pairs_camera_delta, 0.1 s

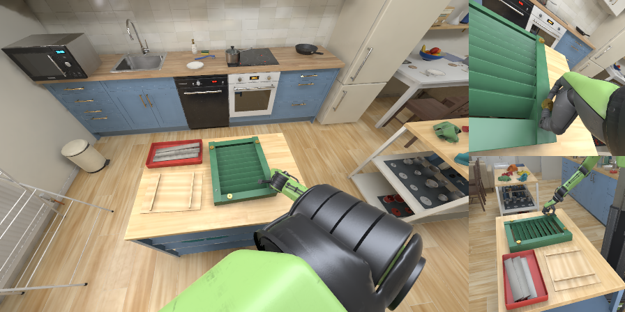R 203 145 857, 0 62 79, 25 -76 60, 9, tips 17 30 107, 18 65 109, 6 43 73, -10 41 66. Base. Head -35 52. Camera 818, 0 -62 -79

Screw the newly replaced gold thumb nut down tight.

position x=-1 y=+0 z=+0 rotation rx=-0.1 ry=+0.0 rz=+0.0 grip=+5 thumb thumb_x=+2 thumb_y=-4 thumb_z=-1 index index_x=-1 index_y=+4 index_z=-1 middle middle_x=+0 middle_y=+0 middle_z=-1 ring ring_x=+0 ring_y=+0 ring_z=+0 | base forward=+0 left=+0 turn_left=+0.0 | head pan=+0.1 tilt=+0.0
